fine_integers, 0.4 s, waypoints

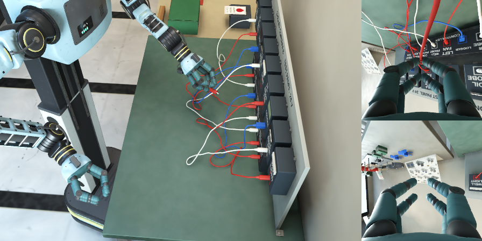R 353 -421 226, 87 -32 -37, 35 94 0, 18, tips 19 -17 131, 19 17 131, -19 17 131, -19 -17 131. L 480 136 199, 82 -21 -54, 25 97 0, 2, tips 19 8 131, 19 -11 131, -19 -6 130, -19 5 131. Base. Camera 749 -775 1112, -25 59 -76, 92 39 0
35324,-42101,22628,3506,19298,-2301,1777,1856,-1669,13094,1857,1727,13112,-1857,1701,13115,-1857,-1705,13117,48010,13553,19873,2756,21244,-1467,210,1854,753,13084,1857,-1078,13144,-1857,-630,13041,-1857,550,13052,0,0,0

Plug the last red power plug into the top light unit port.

35339,-42154,22591,3506,19299,-2294,1840,1856,-1674,13091,1857,1737,13107,-1857,1627,13122,-1857,-1714,13113,55852,18052,22556,-3016,21180,1759,0,1854,159,12890,1857,-24,12736,-1857,153,12661,-1857,-245,12665,1,4,0
